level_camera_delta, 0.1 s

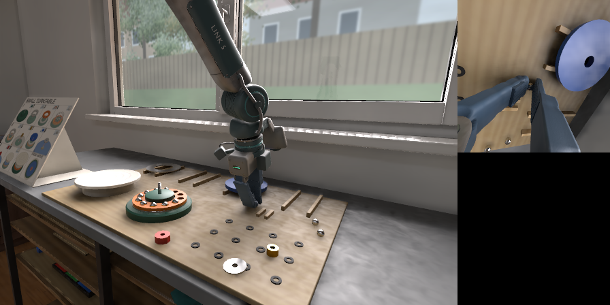R 71 227 561, 16 96 25, 52 -29 80, 11. Camera 251, 1 19 98, 100 -3 0

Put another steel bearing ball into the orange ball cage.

R474485502497501501497
